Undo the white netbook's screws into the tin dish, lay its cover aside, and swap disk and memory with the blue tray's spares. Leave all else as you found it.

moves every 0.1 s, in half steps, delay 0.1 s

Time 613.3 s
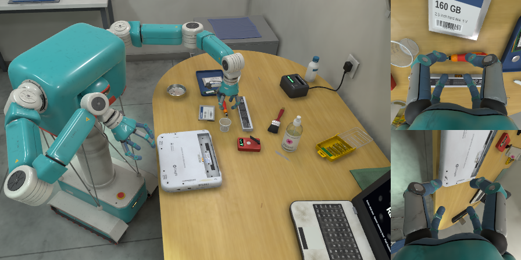C544 R468693430564577491567439457070t500458623i542500623m500542623r458500623e393683383 L545717517499600507421495561050t500531623i532500623m500468623r468500623e508667576

L499460502
L496444500499494497500t500505500i505500500m500495500r495500500
L478438500490476492500t500510500i510500500m500490500r490500500
L461442502482458485500
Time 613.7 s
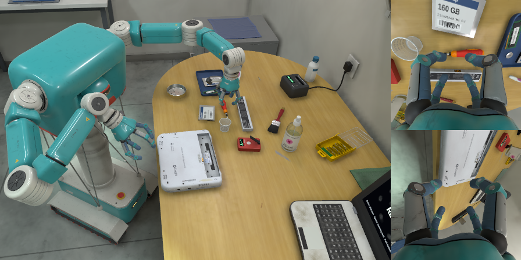C544 R468693430564577491567439457070t500458623i542500623m500542623r458500623e393683383 L545709517500600506420496560052t500532623i532500623m500467623r467500623e507664576

L450458503473446481500
L442474500468438482500
L441482499465436485500
L442484500464436489500
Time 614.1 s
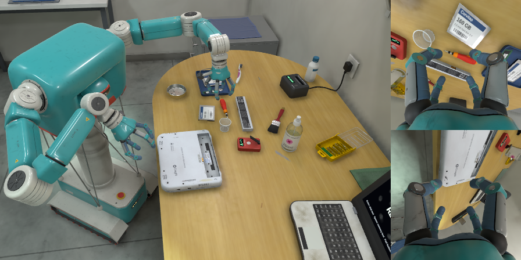C544 R468693430564577491567439457070t500458623i542500623m500542623r458500623e393683383 L535701517513599491405515526069t500541623i541500623m500459623r459500623e506660590

L442484502460438493500
L440484501456440496500
L441484499454440498500
L442484500453442500500
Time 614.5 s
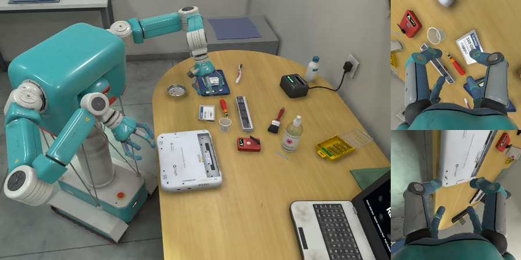C544 R468693430564577491567439457070t500458623i542500623m500542623r458500623e393683383 L523697516529592472406522475069t500541623i541500623m500459623r459500623e504660602

L446486501454448504500
L453488500459456506500
L468490499471470504500
L481492499482482502500
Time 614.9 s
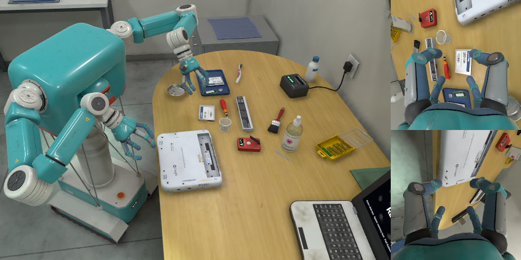C544 R468693431564577491567439457070t500458623i542500623m500542623r458500623e393683383 L513695515542580457423506437069t500541623i541500623m500459623r459500623e501662609

L491496501491492501500
L496498500497498501500
hold
hold
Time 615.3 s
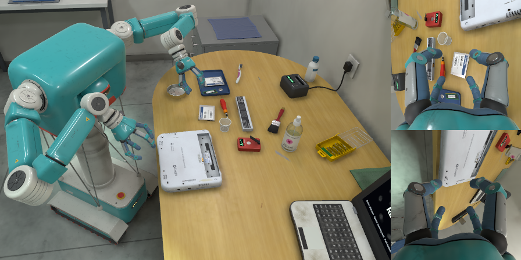C544 R468693430564577491567439457070t500458623i542500623m500542623r458500623e393683383 L510694515545577454428500431069t500541623i541500623m500459623r459500623e501662610

hold
B500500495
B500500486
B500500475
R496496500 B500499465
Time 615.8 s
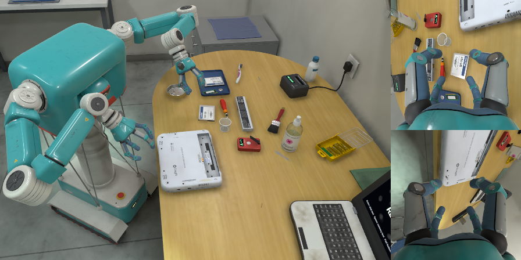C544 R467693429564577490566439456070t500458623i542500623m500542623r458500623e391683383 L510694513544577453427500432069t500541623i541500623m500459623r459500623e502662608

R496496499 L498496499 B500498457
B500497449
B500495442
B500493436
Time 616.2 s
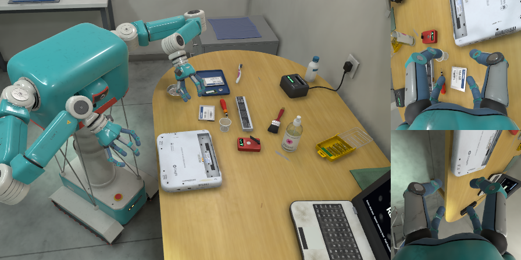C544 R454693421562577483560439448070t500458623i542500623m500542623r458500623e374683385 L508694499538577448419500441069t500541623i541500623m500459623r459500623e512662594

R498498499 L498498499 B500491432
B500489429
B500486425
L501498498 B500484424
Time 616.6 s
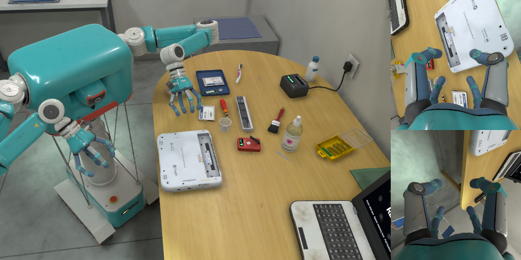C544 R433693410557577470548439437070t500458623i542500623m500542623r458500623e347683391 L502694475526577441409500459069t500541623i541500623m500459623r459500623e525662568

B500481425
B500478427
R500498500 B500475429
B499472433
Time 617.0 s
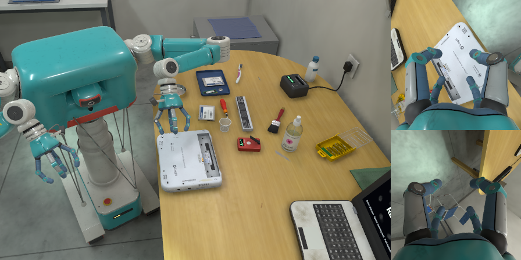C544 R406693402548577457532439427070t500458623i542500623m500542623r458500623e317683405 L488694449511577437402500482069t500541623i541500623m500459623r459500623e534662532

B499470436
B498467439
B498464446
B498462454
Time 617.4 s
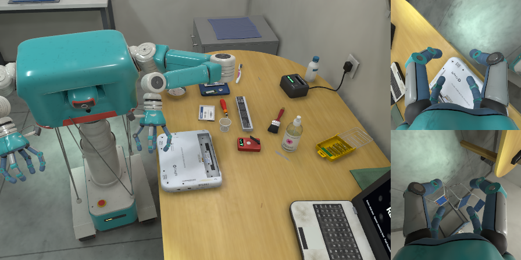C544 R380693401538577448515439422070t500458623i542500623m500542623r458500623e295683423 L471694428497577436400500505069t500541623i541500623m500459623r459500623e534662499

L499498502 B498460461
B497457474
R502498501 B497455483
L502496505 B496455482
